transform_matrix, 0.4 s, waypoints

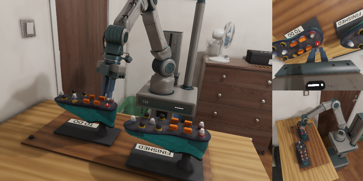R 564 -128 1045, 19 -7 -98, 32 95 -1, 17. Base. Camera 1203 183 1334, -89 -27 -36, -31 95 6
matrix: -0.930 0.316 0.189 0.564 0.308 0.949 -0.069 -0.128 -0.201 -0.006 -0.980 1.045; gripper: 0.017
base: 0.000 0.000 0.000

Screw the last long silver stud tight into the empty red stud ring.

matrix: -0.929 0.317 0.189 0.565 0.309 0.948 -0.069 -0.127 -0.201 -0.006 -0.980 1.021; gripper: 0.000
